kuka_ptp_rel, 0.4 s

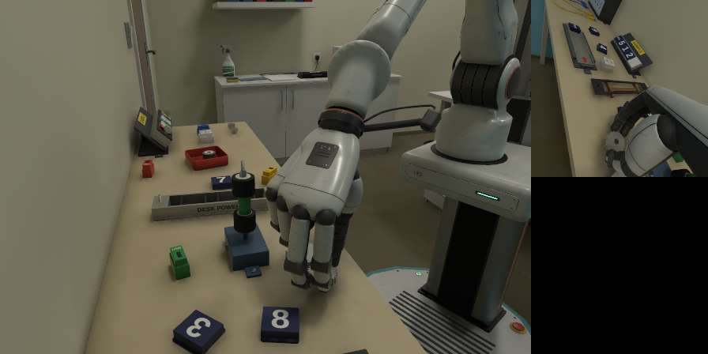R joints -1 20 115 43 17 -65, 657 71 39, 0 0 -100, 95 32 0, 35, tips 21 36 176, 34 91 178, 9 93 178, -14 58 83, -31 59 76. Torso joints 470. Camera 982 350 366, -57 -72 -40, -78 62 -1

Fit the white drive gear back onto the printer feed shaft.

PTP_REL {A1 0.18, A2 -7.63, A3 -2.17, A4 -19.42, A5 7.56, A6 17.23}
GRIP(19.8)
SET_ring({ring_x -0.9, ring_y 1.9, ring_z -1.9})
SET_little({little_x -0.5, little_y 0.6, little_z -1.6})
